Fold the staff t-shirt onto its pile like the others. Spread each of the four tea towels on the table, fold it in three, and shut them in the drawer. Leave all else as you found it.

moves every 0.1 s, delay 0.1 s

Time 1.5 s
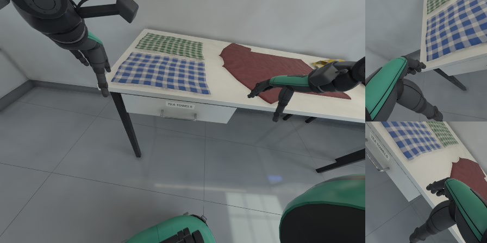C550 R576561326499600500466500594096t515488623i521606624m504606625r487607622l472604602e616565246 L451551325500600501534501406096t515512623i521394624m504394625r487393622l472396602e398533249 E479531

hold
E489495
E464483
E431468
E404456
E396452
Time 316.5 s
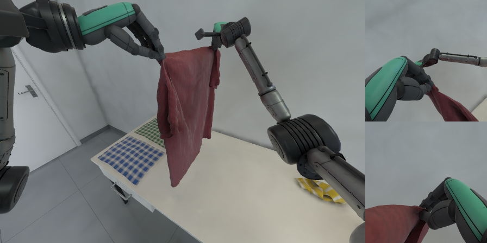C532 R534507413501562578501422562000t514534623i521547625m503547626r488547622l472549609e565547301 L484506326562566543446575462000t514453623i523449625m504449626r488453622l473451609e398563280 E500532

hold
hold
hold
hold
R505499497 L505499496
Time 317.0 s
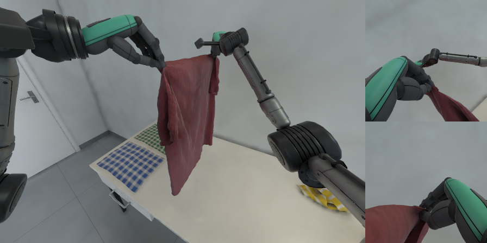C531 R534507413501562578501422562000t514534623i521547625m503547626r488547622l472549609e565547300 L484507326562566543446575462000t514453623i523449625m504449626r488453622l473451609e398564279 E500532

R512500493500501500500 L511499492500501500500
R521500488500502500500 L521499486
R528500483500502500500 L528500483500502500500
R532500481500502500500 L532499480501502500500
R531499482500502500500 L531499481500503500500
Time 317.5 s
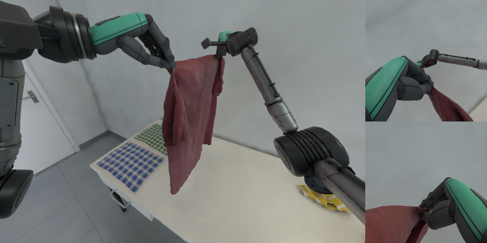C531 R541507409503562578502422562000t514534623i521547625m503547626r488547622l472549609e570551299 L492507322562566542445575463000t514453623i523449625m504449626r488453622l473451609e401563282 E500532

R524499486500502500500 L524499484500502500500
R516500490 L515500489
R507500495 L507500494
hold
hold
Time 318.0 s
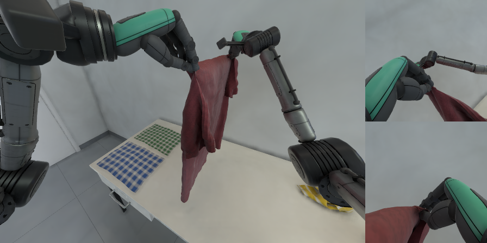C531 R552507403505562578504422562000t514534623i521547625m503547626r488547622l472549609e578555296 L502507315563566541444575465000t514453623i523449625m504449626r488453622l473451609e406560287 E500532

hold
hold
R501499500
hold
hold
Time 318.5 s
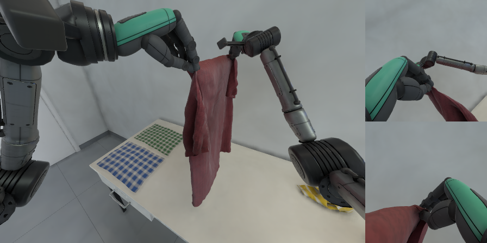C531 R552507403505562578504422562000t514534623i521547625m503547626r488547622l472549609e578555296 L502507315563566540444575465000t514453623i523449625m504449626r488453622l473451609e406560287 E500532

R500499499
hold
hold
B500499500
B498497500
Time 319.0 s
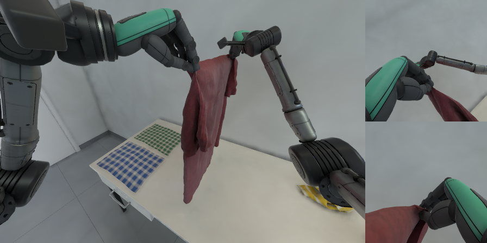C531 R552507403505562578504422562000t514534623i521547625m503547626r488547622l472549609e578555296 L502507315563566540444575465000t514453623i523449625m504449626r488453622l473451609e406560287 E500532

B496494500
L501499499 B494490500
B493486500
B491483501
B489480501
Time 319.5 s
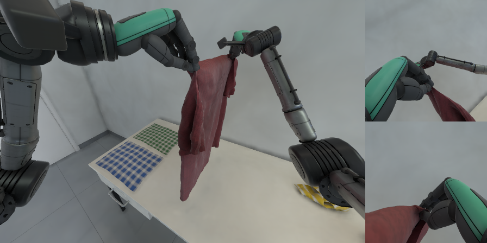C531 R552507403505562578504422562000t514534623i521547625m503547626r488547622l472549609e579555295 L502507315564566540444575465000t514453623i523449625m504449626r488453622l473451609e407560286 E500532

B487476501
B485473500
B484470500
B482468500
B481465501
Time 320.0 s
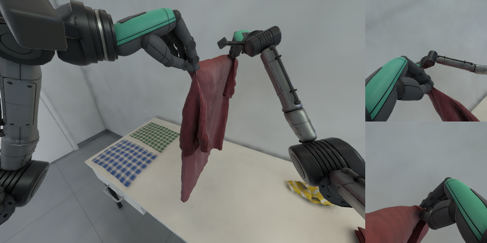C531 R552507403505562578504422562000t514534623i521547625m503547626r488547622l472549609e580555295 L502507315563566540444575465000t514453623i523449625m504449626r488453622l473451609e408560286 E500532

B480463501
B479460501
B477458501
B476456501
B475455501
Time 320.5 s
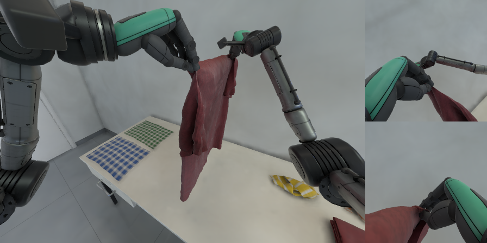C531 R552507403505562578504422562000t514534623i521547625m503547626r488547622l472549609e578555295 L502507315563566540444575465000t514453623i523449625m504449626r488453622l473451609e406560286 E500532

B475454501
B474452501
B474451501
B473451501
B473451501
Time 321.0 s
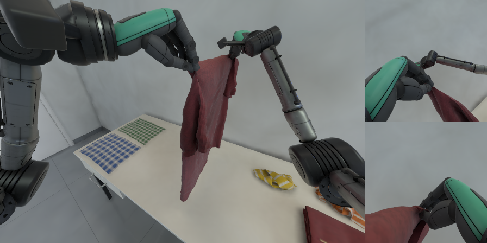C531 R552507403505562578504422562000t514534623i521547625m503547626r488547622l472549609e580555294 L502507315563566540444575465000t514453623i523449625m504449626r488453622l473451609e408560285 E500532

B473451501
B473451501
B473451501
B474452501
B475453501
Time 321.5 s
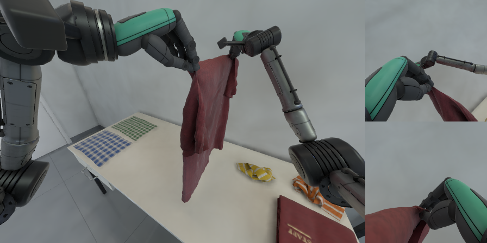C531 R552507403505562578504422562000t514534623i521547625m503547626r488547622l472549609e578555296 L502507315563566540444575465000t514453623i523449625m504449626r488453622l473451609e406560287 E500532

B475454501
B475455501
B476457501
B478460501
B479462501
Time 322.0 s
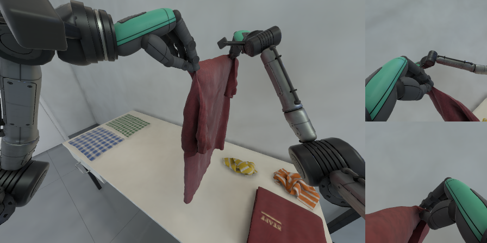C531 R552507403505562578504422562000t514534623i521547625m503547626r488547622l472549609e578555296 L502507315563566540444575465000t514453623i523449625m504449626r488453622l473451609e405560287 E500532

B481464500
B482466500
B483469501
B484472501
B486475501
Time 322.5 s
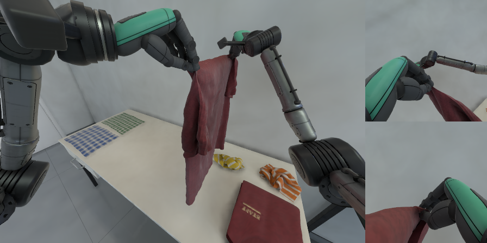C531 R552507403505562578504422562000t514534623i521547625m503547626r488547622l472549609e579555295 L502507315563566540444575465000t514453623i523449625m504449626r488453622l473451609e407560286 E500532

B488478500
B490481500
B492485500
B494489501
B496492500
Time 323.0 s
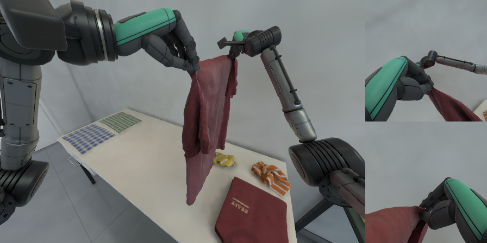C531 R552507403504562578504422562000t514534623i521547625m503547626r488547622l472549609e578555296 L502507315563566541444575465000t514453623i523449625m504449626r488453622l473451609e406560287 E500532

B497495500
hold
hold
hold
hold
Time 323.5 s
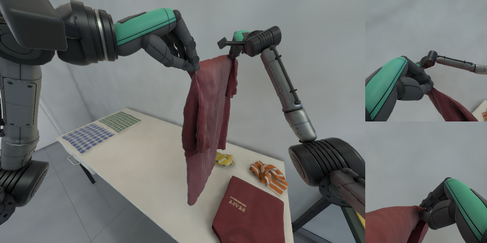C531 R552507403505562578504422562000t514534623i521547625m503547626r488547622l472549609e578555296 L502507315563566540444575465000t514453623i523449625m504449626r488453622l473451609e405560287 E500532

hold
hold
hold
hold
hold
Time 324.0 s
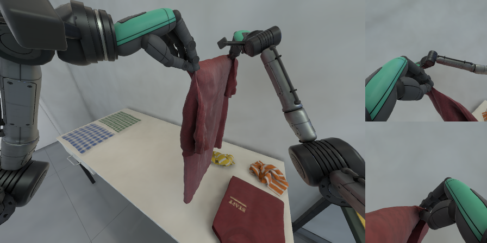C531 R552507403505562578504422562000t514534623i521547625m503547626r488547622l472549609e578555296 L502507315563566540444575465000t514453623i523449625m504449626r488453622l473451609e406560287 E500532

R499503500 L499503500
R499508499499500500500 L498508500499500501500
R498516499497499500500 L495515500499501502500
R496521500496499500500 L492522501498501503500
R493527501496499500500 L489528503497501504500
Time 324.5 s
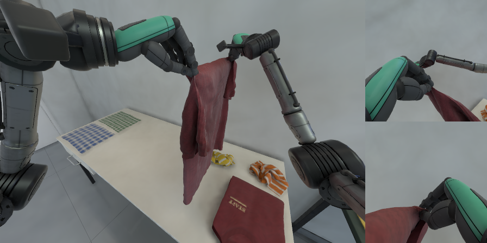C531 R552510403504564577504423564000t514534623i521547625m503547626r488547622l472549609e578557295 L501510315563567540443574465000t514453623i523449625m504449626r488453622l473451609e404562285 E500532

R490530503496499500500 L486530504497502504500
R488531505495499500500 L485530506497502504500
R488529506495499500500 L485529508498501504500
R486528508495498500500 L484528510498500505500
R485526510496498500500 L482527510498500504500
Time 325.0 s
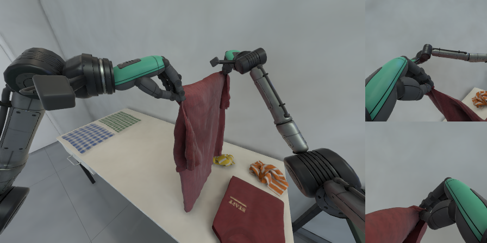C531 R546527404503570571503429570000t514534623i521547625m503547626r488547622l472549609e576563294 L494527318559573535437568463000t514453623i523449625m504449626r488453622l473451609e396571273 E500532

R481525513496498500500 L480526512497500504500
R478524514496498500500 L479525513497500504500
R478521515496498500500 L479521514498500504500
R481517514497498500500 L481517512499500503500
R486511510498499500500 L486511509499500502500
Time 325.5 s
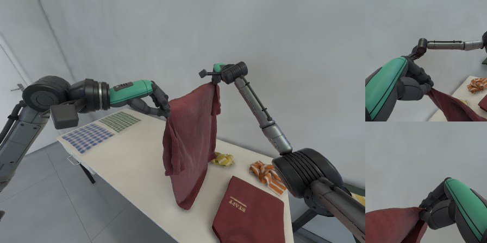C531 R536540411500575566500434575000t514534623i521547625m503547626r488547622l472549609e568563296 L484539325553578532433562460000t514453623i523449625m504449626r488453622l473451609e391574264 E500532

R491507506499499500500 L492507505
L496503502
hold
hold
hold
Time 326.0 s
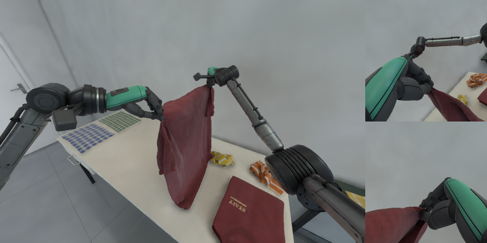C531 R533542413499576565499435576000t514534623i521547625m503547625r488547622l472549609e566562297 L480542327553579531432561460000t514453623i523449625m504449626r488453622l473451609e390575263 E500532

B500501500
B503507499
B509519498
R497500501 B517532496
B522544495
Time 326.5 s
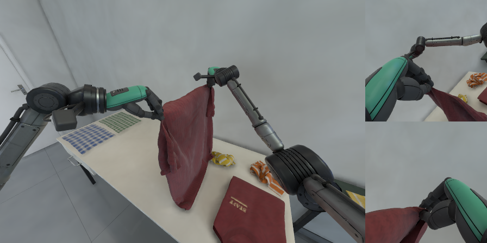C531 R533542413499576565499435576000t514534623i521547625m503547625r488547622l472549609e562562299 L480542327552580531431561460000t514453623i523449625m504449626r488453622l473451609e386575265 E500532

B526552495
B528557494
B528556494
B526551494
L505498497500500501500 B521542495
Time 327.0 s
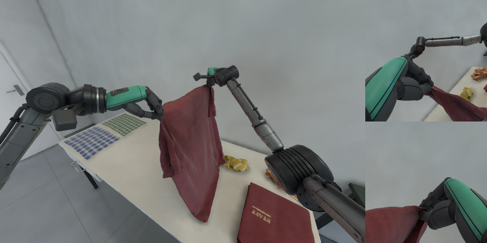C531 R533543413499576564499436576000t514534623i521547625m503547625r488547622l472549609e565562297 L481542327553579531432561460000t514453623i523449625m504449626r488453622l473451609e389575263 E500532

B516532496
L506499498 B509519498
hold
hold
hold
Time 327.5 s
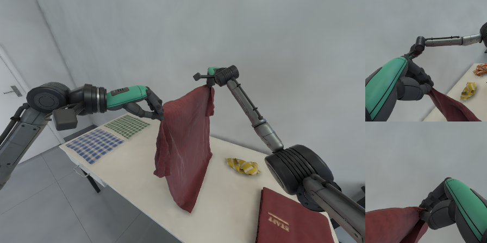C531 R533543413500577564499436576000t514534623i521547625m503547625r488547622l472549609e568562296 L481543327553579531432561459000t514453623i523449625m504449626r488453622l473451609e392574262 E500532

hold
hold
L495500502
hold
hold
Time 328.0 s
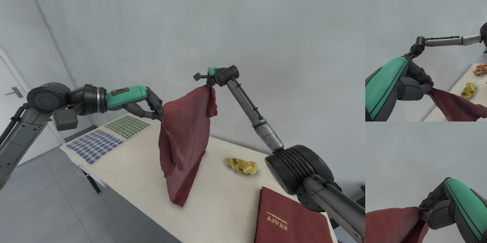C531 R533542413499576565499435576000t514534623i521547625m503547625r488547622l472549609e567562296 L481542327552580531432561460000t514453623i523449625m504449626r488453622l473451609e391574263 E500532

hold
hold
hold
hold
hold
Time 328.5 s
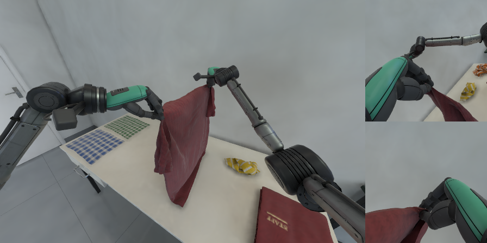C531 R533542413499576565499435576000t514534623i521547625m503547625r488547622l472549609e566562297 L480542327552580531431561460000t514453623i523449625m504449626r488453622l473451609e390574263 E500532

hold
hold
hold
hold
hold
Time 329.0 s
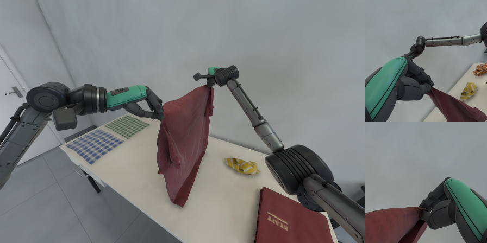C531 R533542413499576565499435576000t514534623i521547625m503547625r488547622l472549609e566562297 L480542327552580531431561460000t514453623i523449625m504449626r488453622l473451609e390574263 E500532

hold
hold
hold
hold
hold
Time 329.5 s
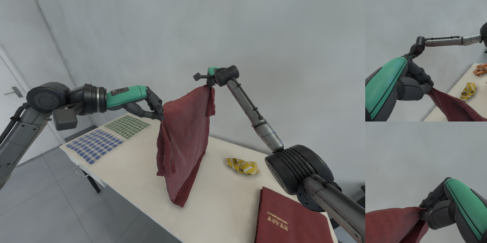C531 R533542413499576565499435576000t514534623i521547625m503547625r488547622l472549609e566562297 L480542327552580531431561460000t514453623i523449625m504449626r488453622l473451609e390574263 E500532

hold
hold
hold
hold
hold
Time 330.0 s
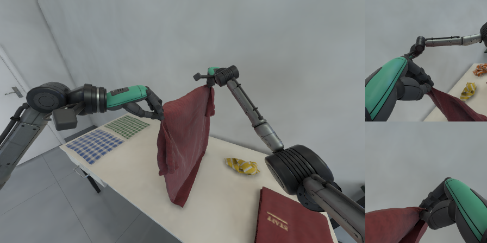C531 R533542413499576565499435576000t514534623i521547625m503547625r488547622l472549609e566562297 L480542327552580531431561460000t514453623i523449625m504449626r488453622l473451609e390574263 E500532

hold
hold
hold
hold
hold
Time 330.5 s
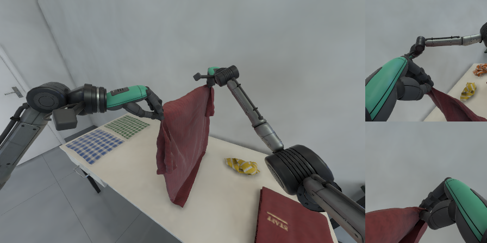C531 R533542413499576565499435576000t514534623i521547625m503547625r488547622l472549609e566562297 L480542327552580531431561460000t514453623i523449625m504449626r488453622l473451609e390574263 E500532

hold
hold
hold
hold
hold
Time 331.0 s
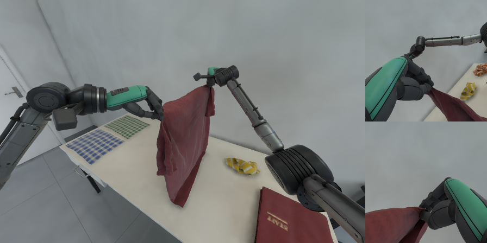C531 R533542413499576565499435576000t514534623i521547625m503547625r488547622l472549609e566562297 L480542327552580531431561460000t514453623i523449625m504449626r488453622l473451609e390574263 E500532

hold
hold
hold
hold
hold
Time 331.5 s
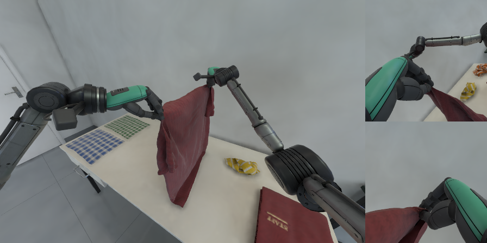C531 R533542413499576565499435576000t514534623i521547625m503547625r488547622l472549609e566562297 L480542327552580531431561460000t514453623i523449625m504449626r488453622l473451609e390574263 E500532

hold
R500503500e497505500 L500503500e499502500
R500509500e494513500 L500509500e499508500
R500518500e491523500 L500517500e499516500
R499524500e491529500 L500524500e498521499
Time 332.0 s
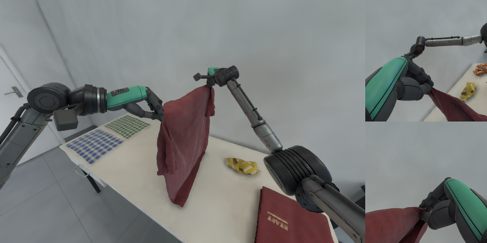C531 R533543413499576565499435576000t514534623i521547625m503547625r488547622l472549609e565563297 L480543327552580531431561460000t514453623i523449625m504449626r488453622l473451609e390574263 E500532

R500529500e492532499 L500529500e497525497
R500526500e494529500 L500526500e498524499
R501521500e495525501 L499520499e499522501
R500519500e495524502 L500519499e499520501
R500520500e496524502 L500520499e498520502
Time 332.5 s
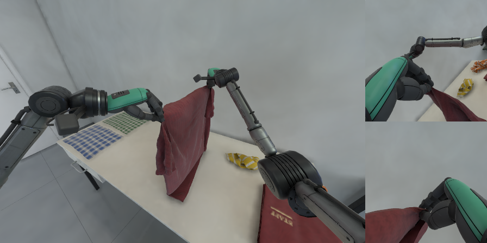C532 R533545412499576565499435576000t514534623i521547625m503547625r488547622l472549609e561568295 L480544326552580531431561460000t514453623i523449625m504449626r488453622l473451609e389575261 E500532

R500521499e496526502 L500521500e498521502
R500520499e496526502 L499520500e498521503
R500518500e495525503 L500518500e498520503
R500513500e494522504 L500514499e499518506
Re494514503 L500507498e499511505
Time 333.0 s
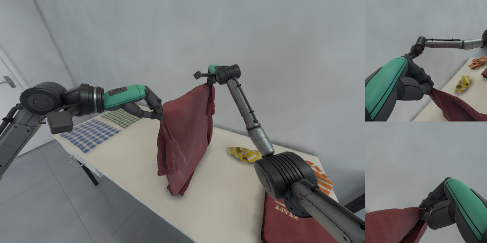C533 R533543410499576564499436576000t514534623i521547625m503547625r488547622l472549609e559569294 L480543324552580531431561460000t514453623i523449625m504449626r488453622l473451609e388574260 E500532

hold
hold
R500500498
hold
R500501500
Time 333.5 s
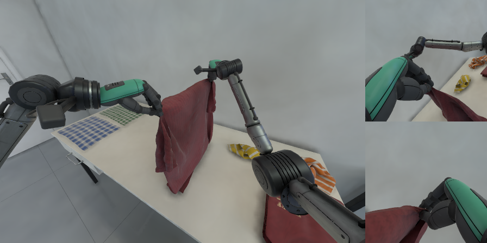C533 R533541409499576565499435576000t514534623i521547625m503547625r488547622l472549609e558567294 L480541323552580531431561460000t514453623i523449625m504449626r488453622l473451609e388572260 E500532

B502504500
B508514500
B517528500
B524540499
B528547499
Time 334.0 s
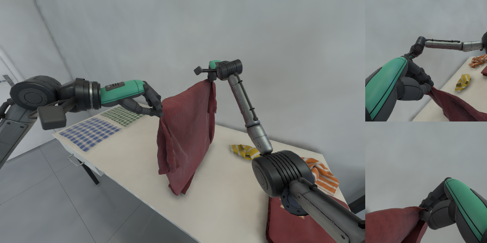C533 R532540409499576565499435576000t514534623i521547625m503547625r488547622l472549609e556567295 L480540323552580531431560460000t514453623i523449625m504449626r488453622l473451609e386572261 E500532

B528547500
B524541500
B517529500
B508515499
hold
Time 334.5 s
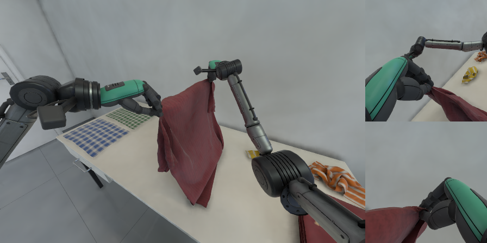C534 R533541409500577564498436577000t514534623i521547625m503547625r488547622l472549609e560567293 L481541323553579530432561459000t514453623i523449625m504449626r488453622l473451609e390572259 E500532

hold
hold
hold
hold
hold
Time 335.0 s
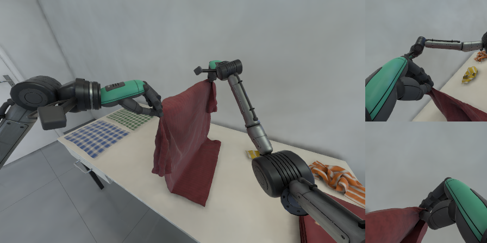C533 R533541409499576565499435576000t514534623i521547625m503547625r488547622l472549609e557567294 L480541323552580531431560460000t514453623i523449625m504449626r488453622l473451609e387572260 E500532

hold
hold
hold
hold
R499501500 L499501500
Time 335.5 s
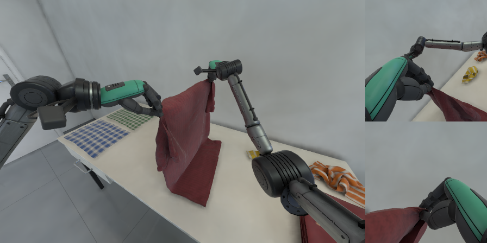C533 R533541409499576565499435576000t514534623i521547625m503547625r488547622l472549609e558567294 L480541323552580531431561460000t514453623i523449625m504449626r488453622l473451609e388572260 E500532

R499506501e498507500 L499506501e499505500
R500514501e496516501 L500513500e499512501
R501523501e495525502 L501521500e498520502
R501528501e496530502 L500526501e498524500
R500528501e497530502 L499526501499500500500e498524501
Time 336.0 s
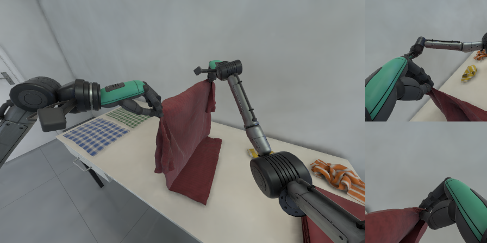C534 R533542408499576564499436576000t514534623i521547625m503547625r488547622l472549609e557571293 L481542322552580531431561460000t514453623i523449625m504449626r488453622l473451609e387573258 E500532

R499525500e497528503 L499525500e498523501
R500520499500500500500e497526504 L500521499e498521503
R500520499e497525504 L500520499e498521504
R500519500e498525505 L500519500e498521504
R500521500e498526504 L500521500e498522503
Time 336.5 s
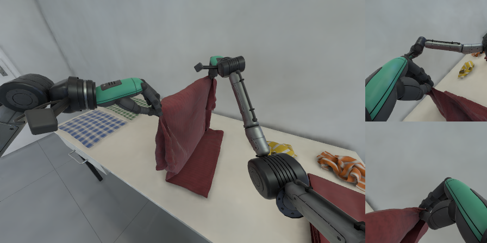C536 R533542405499577564499436577000t514534623i521547625m503547625r488547622l472549609e555571290 L480542318552580530431560459000t514453623i523449625m504449626r488453622l473451609e387571255 E500532

R500519500e498526504 L500520499e497521503
R500516499e497525505 L500517499e497520504
R500511498e497522507 L500512498501500500500e497517508
R500503498e497513505 L500505498e498510506
R500498499
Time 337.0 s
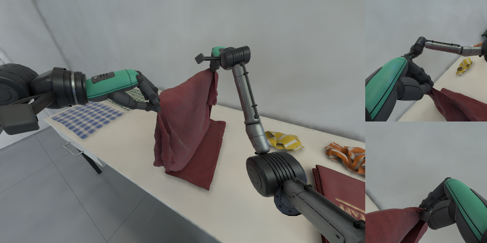C539 R533538399499577564499436577000t514534623i521547625m503547625r488547622l472549609e554571288 L481538312552580531431560459000t514453623i523449625m504449626r488453622l473451609e385568253 E500532

R500495499501500500500 L500497499
hold
hold
B500501500
B504506500
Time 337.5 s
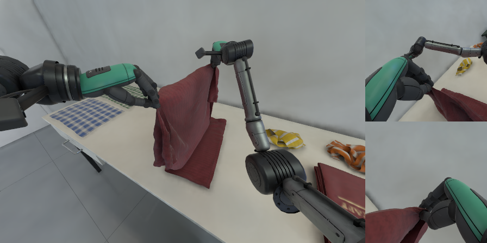C539 R533537399499576565499435576000t514534623i521547625m503547625r488547622l472549609e554570288 L480537312552580531431561460000t514453623i523449625m504449626r488453622l473451609e385568253 E500532

B511518501
B520531501
B527542502
B531549502
R497502502 B531551503
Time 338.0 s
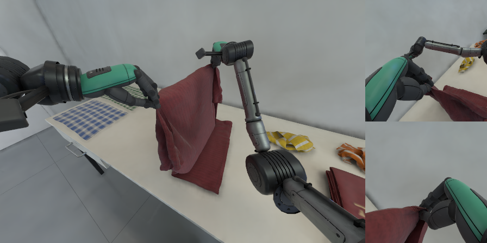C539 R533537399499576565499435576000t514534623i521547625m503547625r488547622l472549609e551570290 L481537312552580531431560460000t514453623i523449625m504449626r488453622l473451609e382568255 E500532

B529547502
B524538502
B517527501
B508513501
hold
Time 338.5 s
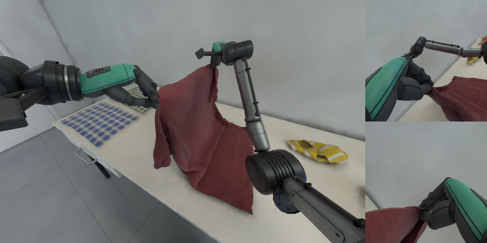C539 R533537399500576564499436576000t514534623i521547625m503547625r488547622l472549609e555570287 L481537312553579530432561459000t514453623i523449625m504449626r488453622l473451609e386568252 E500532

hold
hold
hold
hold
hold
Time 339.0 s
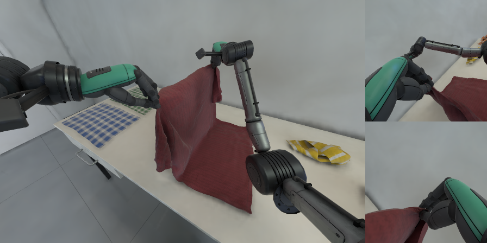C539 R533537399499576565499435576000t514534623i521547625m503547625r488547622l472549609e554570288 L481537312552580531431561460000t514453623i523449625m504449626r488453622l473451609e385568253 E500532

hold
hold
hold
hold
R499504501499499500500 L499504501499501501500
